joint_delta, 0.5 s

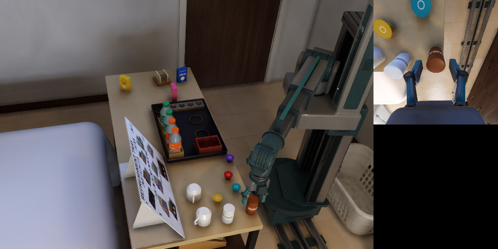R joints -60 91 130 134 0 -91 -43, 406 630 73, 0 0 -100, -97 -24 0, 62. Torso joints 602. Base. Camera 703 1532 1225, -3 -75 -66, -100 0 4

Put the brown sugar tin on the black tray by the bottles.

R500497500500500504500475
